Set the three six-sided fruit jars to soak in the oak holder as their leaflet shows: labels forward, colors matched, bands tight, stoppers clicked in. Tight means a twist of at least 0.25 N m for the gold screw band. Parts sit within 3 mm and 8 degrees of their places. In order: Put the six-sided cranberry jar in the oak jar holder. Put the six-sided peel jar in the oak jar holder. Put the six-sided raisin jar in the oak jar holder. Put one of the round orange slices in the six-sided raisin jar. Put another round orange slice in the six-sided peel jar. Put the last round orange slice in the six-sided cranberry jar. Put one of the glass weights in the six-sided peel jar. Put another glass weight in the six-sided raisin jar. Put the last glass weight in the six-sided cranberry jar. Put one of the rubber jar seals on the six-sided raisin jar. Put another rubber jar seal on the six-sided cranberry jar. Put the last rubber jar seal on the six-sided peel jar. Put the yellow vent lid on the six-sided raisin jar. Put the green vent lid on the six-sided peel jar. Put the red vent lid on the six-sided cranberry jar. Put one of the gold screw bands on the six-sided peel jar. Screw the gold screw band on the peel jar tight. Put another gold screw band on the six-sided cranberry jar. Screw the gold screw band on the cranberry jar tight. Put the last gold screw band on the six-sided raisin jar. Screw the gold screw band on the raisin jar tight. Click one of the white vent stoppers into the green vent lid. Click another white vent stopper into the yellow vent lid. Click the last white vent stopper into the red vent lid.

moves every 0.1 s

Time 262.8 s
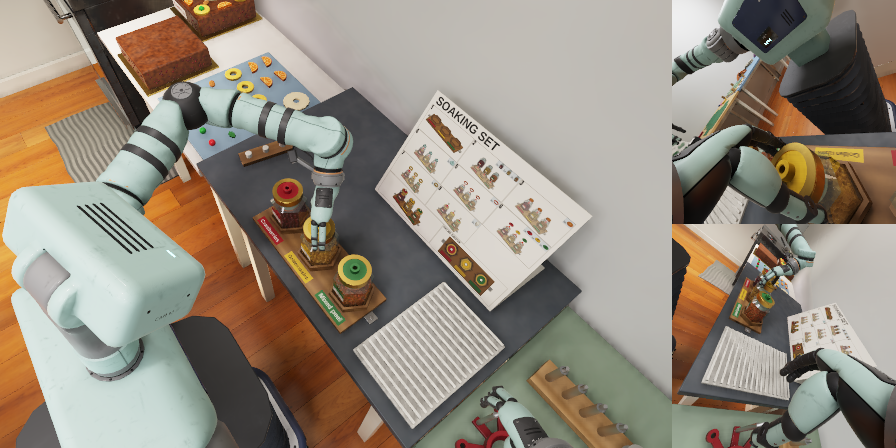C558 R564672270500600500491500600067t513500604i520579606m506579606e521630192 L496695372500600500506500600078t518507604i520416606m504417605e430643410

Lt494500500
L499498500500493500500
L499498500500474500500t498499500
L498499500500458500500
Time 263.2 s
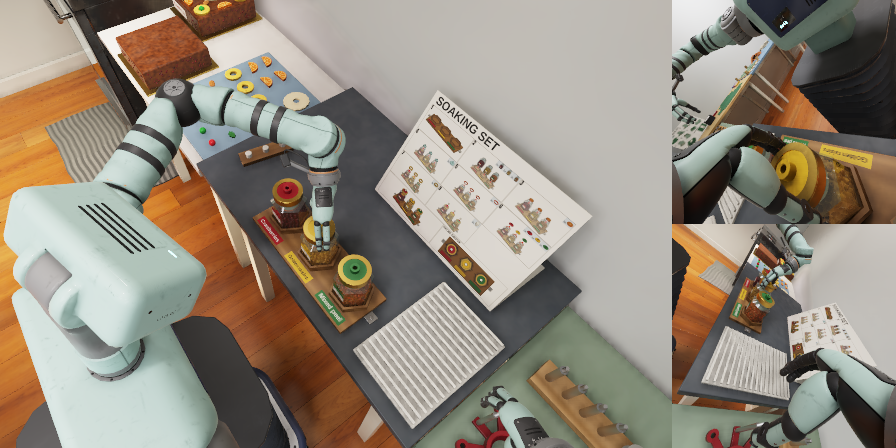C558 R565673270500600500491500600067t513500604i520579606m506579606e521630192 L496694372500600501480499598077t513506604i519416606m505416605e426643411

L497499501500453499500e468486506
L498497501499460499500
L499492500499478499500
L499487499
